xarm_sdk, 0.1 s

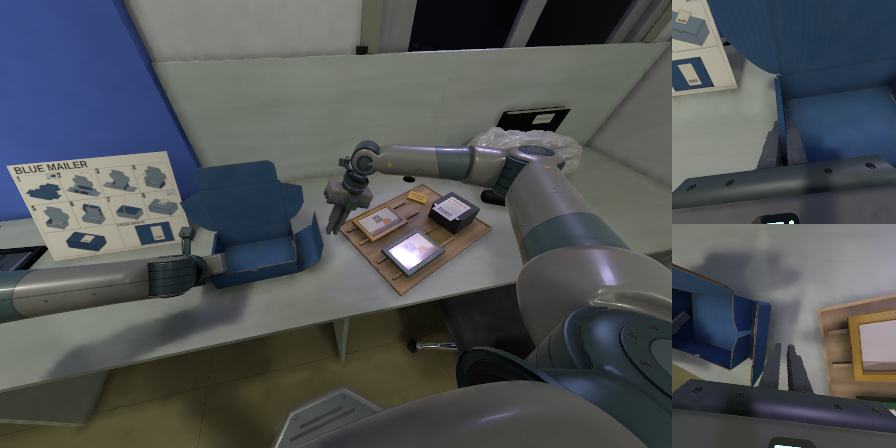R 590 -184 82, 4 35 -94, -10 -93 -35, 12. L 631 176 33, 66 -7 -75, -11 -99 0, 9. Base. Head -20 46. Camera 131 -29 612, 65 -24 -72, -34 -94 0
right.set_servo_cartesian([590.0, -184.1, 81.5, -159.4, 0.2, -6.3])
right.set_gripper_position(80)
left.set_servo_cartesian([630.6, 175.6, 33.0, -179.9, -41.8, -6.2])
left.set_gripper_position(59)
base.move(0.0, 0.0, 0.0)
head.move(-20.1, 45.9)

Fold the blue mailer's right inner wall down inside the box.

right.set_servo_cartesian([593.9, -151.2, 79.0, -154.8, 0.2, -6.3])
right.set_gripper_position(241)
left.set_servo_cartesian([630.4, 175.8, 32.9, -180.3, -41.9, -5.9])
left.set_gripper_position(40)
base.move(0.1, -0.2, 0.0)
